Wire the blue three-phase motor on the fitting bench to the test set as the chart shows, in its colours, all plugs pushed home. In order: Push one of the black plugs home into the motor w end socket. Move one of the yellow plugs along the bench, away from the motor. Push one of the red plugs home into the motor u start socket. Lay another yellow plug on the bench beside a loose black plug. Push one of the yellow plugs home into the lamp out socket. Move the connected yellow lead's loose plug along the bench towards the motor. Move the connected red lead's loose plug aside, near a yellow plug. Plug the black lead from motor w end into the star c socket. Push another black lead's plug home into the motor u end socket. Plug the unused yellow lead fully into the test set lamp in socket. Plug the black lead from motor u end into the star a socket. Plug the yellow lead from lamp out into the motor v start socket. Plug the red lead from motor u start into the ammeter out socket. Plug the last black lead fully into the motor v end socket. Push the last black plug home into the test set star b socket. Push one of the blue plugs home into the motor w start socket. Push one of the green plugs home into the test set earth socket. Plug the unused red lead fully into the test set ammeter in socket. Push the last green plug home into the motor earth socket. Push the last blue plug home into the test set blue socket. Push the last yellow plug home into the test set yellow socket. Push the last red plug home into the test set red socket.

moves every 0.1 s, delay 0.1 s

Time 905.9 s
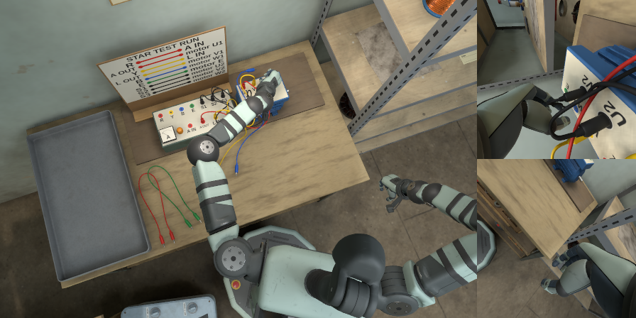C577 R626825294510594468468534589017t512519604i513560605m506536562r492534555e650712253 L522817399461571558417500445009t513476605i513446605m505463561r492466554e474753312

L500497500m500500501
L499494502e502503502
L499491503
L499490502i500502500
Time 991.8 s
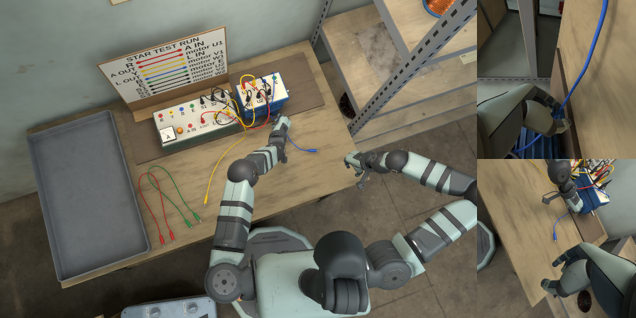C577 R600824315519594472444534576017t512519604i512560605m505536563r492534556e653734278 L536855371469579553432521430013t513479605i513443605m506464563r492466555e502765298

L499499499
Lt500498500i500501500
Lt500495500i500505500
Lt500495500
Lt500495500i500505500
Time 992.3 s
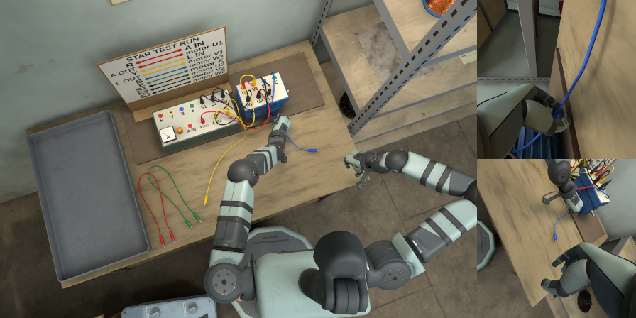C577 R600824315519594472444534576017t512519604i512560605m505536563r492534556e653734278 L536856371469579553432521430009t513476605i513445605m506464563r492466555e502765298

Lt500495500i501505500
Lt500496500i501505500
Lt500495500i501505500
Lt500495500i500505500
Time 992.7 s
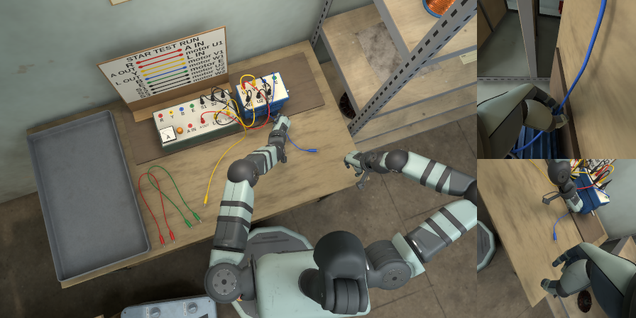C577 R600824315519594472444534576017t512519604i512560605m505536563r492534556e653734278 L536856371469579553432521430001t513471605i514451606m506464563r492466555e502765298

Lt500495500i500505500
Lt499495500i500505500
Lt500497499i501504499m500500499
Lt501491497i502509497m500500498r500500499
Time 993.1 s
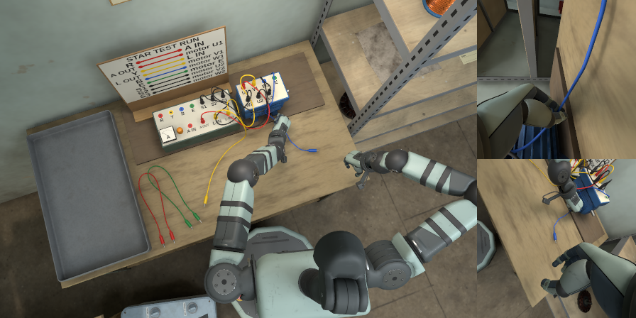C577 R600824315519594472444534576017t512519604i512560605m505536563r492534556e653734278 L536856371469579553432521430000t513466605i514456606m506464563r492466555e502765298

Lt501492497m500500497r500500497
Lt500495498i500506498m500500497
Li500505498m500500497
Lr500499498
L501497498t501496499m500500498
